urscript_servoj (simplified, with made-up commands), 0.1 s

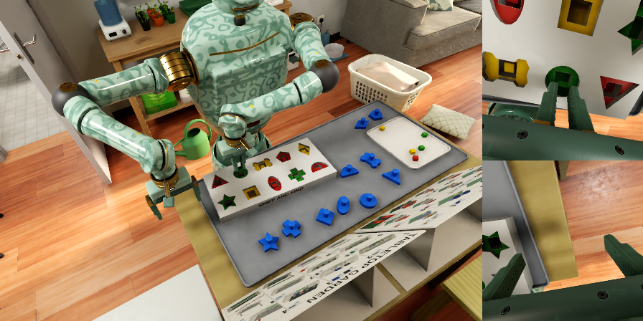R joints 151 73 -146 116 -110 91 -172, 439 -399 122, 0 0 -100, 1 -100 0, 110. L joints 104 -18 -100 86 119 -95 127, 356 -164 71, 0 -1 -100, -10 -100 1, 16. Torso joints 219. Base. Camera 959 -399 789, -63 26 -73, 46 88 -9
right: servoj([2.6284, 1.2811, -2.5438, 2.0169, -1.9225, 1.5829, -3.0078])
right: rq_move(0)
left: servoj([1.8075, -0.3061, -1.7529, 1.5003, 2.0801, -1.6534, 2.2079])
left: rq_move(219)
set_torso([0.219])
set_base([0.000, 0.000, 0.0000])

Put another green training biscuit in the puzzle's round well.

left: servoj([1.7915, -0.3122, -1.7707, 1.4817, 2.0645, -1.6466, 2.2042])
left: rq_move(222)
